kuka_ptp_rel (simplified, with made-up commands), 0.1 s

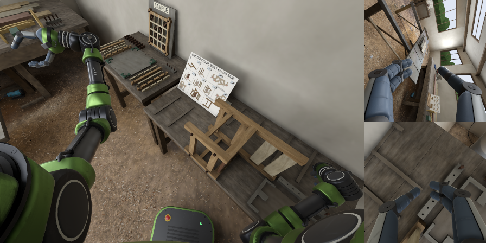R joints 54 -1 109 25 -69 112, 380 -606 941, 4 -41 -91, -100 -7 -1, 18, tips 0 -18 145, 12 17 146, -12 17 146. L joints 24 53 62 -110 -78 -132, 565 687 1362, -54 80 -26, 14 39 91, 51, tips 0 35 145, 12 -34 146, -12 -34 147. Torso joints 706. Base. Head 8 55. Camera 106 10 1701, 56 8 -82, 14 -99 0

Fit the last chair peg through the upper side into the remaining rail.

R: PTP_REL {A1 1.71, A2 -1.47, A3 -1.26, A4 -0.23, A5 4.84, A6 -2.29}
R: GRIP(18.4)
L: GRIP(51.9)
